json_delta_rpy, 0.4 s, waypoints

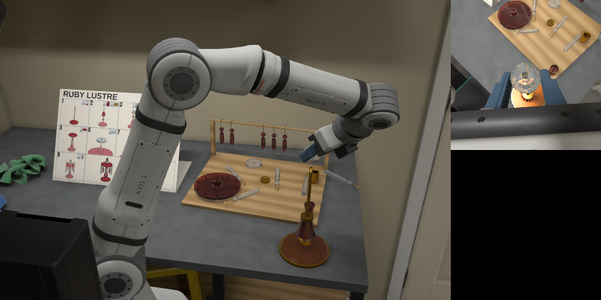R 377 -364 1109, 47 47 -74, 72 -70 1, 40. Camera -516 -348 1607, 85 18 -49, 20 -98 -2

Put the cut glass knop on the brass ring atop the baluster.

{"arm": {"position": {"x": -3.9, "y": -0.8, "z": -10.0}, "rotation": {"roll": 0.1, "pitch": 0.2, "yaw": 0.2}, "grip": 0.27}}
